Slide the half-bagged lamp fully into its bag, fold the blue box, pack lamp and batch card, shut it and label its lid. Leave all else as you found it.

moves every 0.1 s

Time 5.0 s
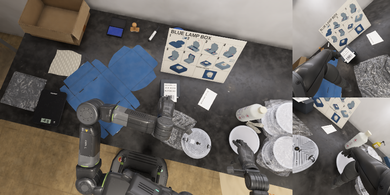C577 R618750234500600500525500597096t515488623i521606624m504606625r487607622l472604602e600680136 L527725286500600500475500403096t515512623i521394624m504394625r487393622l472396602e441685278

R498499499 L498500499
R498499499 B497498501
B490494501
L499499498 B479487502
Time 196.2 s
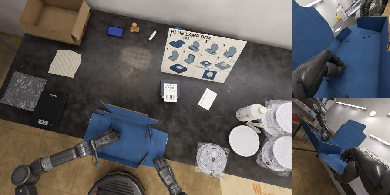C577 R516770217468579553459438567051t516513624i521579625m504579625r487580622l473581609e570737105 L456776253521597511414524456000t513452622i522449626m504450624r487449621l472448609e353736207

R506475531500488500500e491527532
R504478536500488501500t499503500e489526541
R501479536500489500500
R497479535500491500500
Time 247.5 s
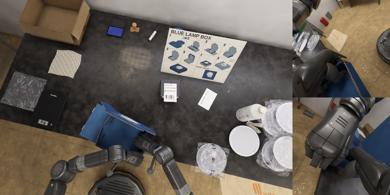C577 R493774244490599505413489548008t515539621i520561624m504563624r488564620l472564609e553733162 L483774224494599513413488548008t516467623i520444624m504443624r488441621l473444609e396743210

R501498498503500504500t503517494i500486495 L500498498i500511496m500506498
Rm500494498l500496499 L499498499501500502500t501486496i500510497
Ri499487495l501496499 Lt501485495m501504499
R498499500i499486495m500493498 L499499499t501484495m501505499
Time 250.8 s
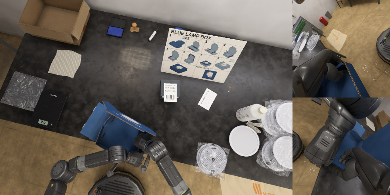C577 R496760243518598490414520547026t515526624i521566625m504568625r488568622l473571609e547718172 L483774224495599513413489548005t516466624i522447625m504446625r488441620l472444609e396743210

R499511499 L498498500499500497500
R500513499i500503501m500501501 L499497500498500497500
R501513499i500505501 L499497500
Ri500507502m500504502
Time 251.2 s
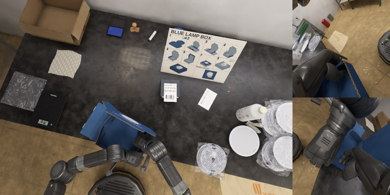C577 R495761243517598491414519547023t515526624i521562623m504564624r488568622l473571609e547719172 L483774224498599511412493548005t516466624i522447625m504446625r488441620l472444609e394745209

Ri500509503m500505502
Ri500511503m500507503
Ri500512503 Li498511495m500506497
R504500497i500513503m500508503e503495498
R507480495500501499500i500514504m500509504
R513467492502503502500i500513503
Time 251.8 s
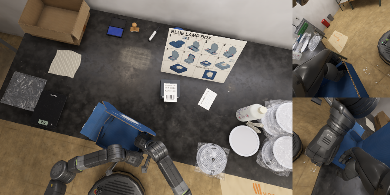C577 R497759243517598490414520547031t515526624i521572626m504571626r488568622l473571609e548717172 L483774224498599511412493548004t516466624i520447625m504447625r488441620l472444609e394745210

R520464486506505508500i500503501m501500500
R528475481509506513500i500494499m500496498 L501498498501498500500
R531484480510507515500i500492498 L507499500500495500500
R531488482510507515500 L512499503500493500500
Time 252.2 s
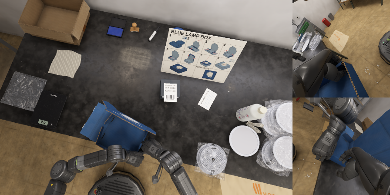C577 R506748237502600500417502555030t515526624i521571626m504570626r488568622l473571609e559718159 L484774224498599511411493545004t515466624i520447625m504447625r488441620l472444609e395745210

R530489482510507515500 L513499505500492500500
R523491486508506512500m500499500e519505462 L512499505501492500500
R512494492 L511499505500492500500
L511499505500492500500
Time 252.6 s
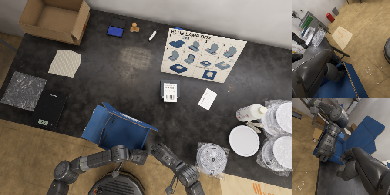C577 R516745232486598511422482561028t515526624i521569625m504569625r488568622l473571609e567720144 L490774227497599511407493536004t515466624i520447625m504447625r488441620l472444609e399744209

L511499506500492500500
R498500500500500500500 L512499505501492500500
L512499505501492500500
L509499503500493500500
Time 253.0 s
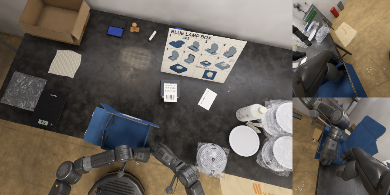C577 R515745233486598511422483560028t515526624i521569625m504568625r488568622l473571609e567720144 L494774229496599510404493526004t515466624i520447625m504446625r488441620l472444609e403742209

L504498502500496500500
hold
hold
hold
B501500500
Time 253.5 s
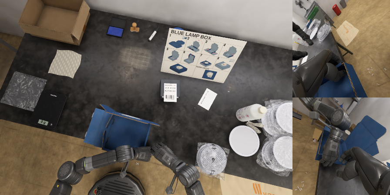C577 R515745233486598511422482560028t515526624i521569625m504568625r488568622l473571609e567720144 L496774230495599510403493522004t515466624i520447625m504446625r488441620l472444609e404742209

B509497500
B522491500
B534486500
B536486500
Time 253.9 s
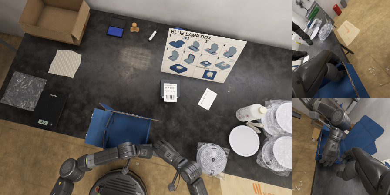C577 R519744238487598511422482560028t515526624i521569625m504568625r488568622l473571609e572720151 L500773235495599510403493522004t515466624i520447625m504447624r488441620l472444609e409742215

B528489500
B513495500
R494493493
hold
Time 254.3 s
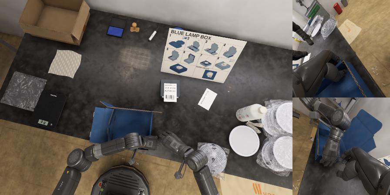C577 R524745246486598511422483560028t515526624i521569625m504568625r488568622l473571609e576720157 L505774243495599510403493522004t516466624i520447625m504448624r488441620l472444609e413742222

L498498498
hold
hold
hold
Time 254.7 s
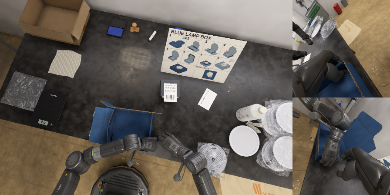C577 R524745246486598511422482561028t515526624i521569625m504568625r488568622l473571609e576720157 L505774243495599510403493522004t516466624i520447625m504448624r488441620l472444609e413742221

hold
hold
Lt499482494
hold
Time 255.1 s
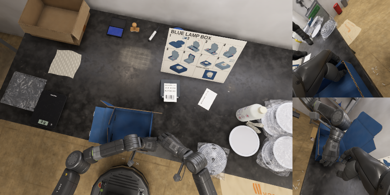C577 R524745245486598511422482560028t515526624i521569625m504568625r488568622l473571609e576720157 L505774243495599510403493522004t516466624i520447625m504448624r488441620l472444609e413742222

R500499500t500502500i500497500m500496500r500497500l500497500 Lt499487496i500508497m500503498
R503499500t500504500i500496500m500495500r500495500l500495500 L499498499t500496499i500502499m500501499
R507498500i500496500m500495500r500495500l500495500 L499497499t500501500i500499500m500499500r500499500l500499500
R510499500t500504500i500496500m500495500r500495500l500495500 L499496499t500501500i500499500m500499500r500498500l500498500
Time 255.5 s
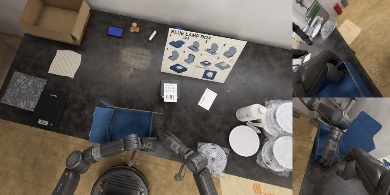C577 R525745246486598511422482560021t515529624i521565625m504564625r488564622l473567609e576720157 L505774243495599510403493522006t516467624i521446625m504447624r488441620l472444609e413742222

R511499501t500503500i500496500m500495500r500495500l500495500 L499491499t500502500i500498500m500498500r500497500l500497500
R511499501t500503500i500496500m500494500r500495500l500495500 L499473499t500502500i500498500m500497500r500497500l500497500
R510498501t500503500i500496500m500494500r500495500l500495500 L496455500500500499500t500506499i500491500m500491500r500493500l500492500
R510498500t500504500i500496500m500494500r500495500l500495500 L485447501500498496500t499511500i500486500m500488500r500489501l500489501
